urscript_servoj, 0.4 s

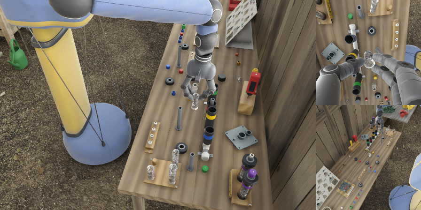R joints 107 58 -120 96 -74 8 -41, 750 -502 270, -2 0 -100, -98 20 2, 18, tips 0 -21 176, 15 20 178, -15 18 177. Torso joints 868. Base. Camera 720 -1337 1019, -11 70 -70, 99 16 0
servoj([1.8612, 1.0065, -2.0940, 1.6800, -1.2966, 0.1328, -0.7202])
rq_move(226)
set_thumb([0.000, -0.021, 0.176])
set_index([0.015, 0.020, 0.178])
set_middle([-0.015, 0.018, 0.177])
set_torso([0.868])
set_base([0.000, 0.000, 0.0000])

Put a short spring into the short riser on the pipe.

servoj([1.8190, 0.8446, -2.0815, 1.5876, -1.2618, 0.1686, -0.7509])
rq_move(250)
set_thumb([0.000, -0.011, 0.172])
set_index([0.015, 0.011, 0.175])
set_middle([-0.015, 0.010, 0.175])
set_base([0.000, 0.000, 0.0002])
